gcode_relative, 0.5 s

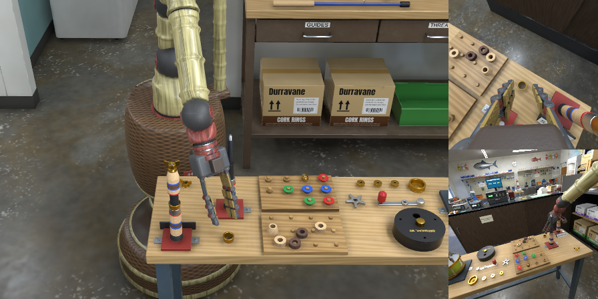R 695 -59 83, 43 10 -90, 24 -97 1, 43. Base. Camera 1798 -462 1153, -76 28 -59, 34 94 0

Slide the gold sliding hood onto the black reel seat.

G91 G1 X10.2 Y6.8 Z-20.9 A0.3 B0.1 C0.9 S43.5
